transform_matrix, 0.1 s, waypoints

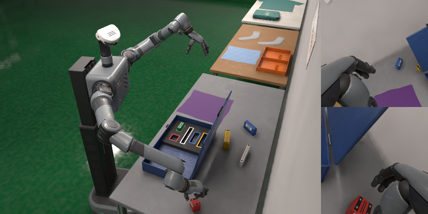R 623 -486 101, 8 5 -100, 86 50 10, 62, tips 17 8 124, 27 86 125, 6 86 125, -13 40 67. L 540 277 501, 0 0 -100, -100 0 0, 96, tips 17 13 122, 29 -106 123, 6 -107 125, -18 -107 121. Base. Camera 647 -1325 1237, -17 79 -59, 98 20 -2
right matrix: -0.501 0.861 0.082 0.623 0.865 0.499 0.051 -0.486 0.003 0.097 -0.995 0.101; gripper: 0.062; thumb: 0.017 0.008 0.124; index: 0.027 0.086 0.125; middle: 0.006 0.086 0.125; ring: -0.013 0.040 0.067
left matrix: 0.000 -1.000 -0.001 0.540 -1.000 0.000 0.000 0.277 0.000 0.001 -1.000 0.501; gripper: 0.096; thumb: 0.017 0.013 0.122; index: 0.029 -0.106 0.123; middle: 0.006 -0.107 0.125; ring: -0.018 -0.107 0.121
base: 0.000 0.000 0.000

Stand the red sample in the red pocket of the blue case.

right matrix: -0.493 0.866 0.081 0.624 0.870 0.491 0.047 -0.487 0.001 0.094 -0.996 0.102; ring: -0.013 0.040 0.066
left matrix: 0.000 -1.000 0.000 0.539 -1.000 0.000 0.000 0.277 0.000 0.000 -1.000 0.502
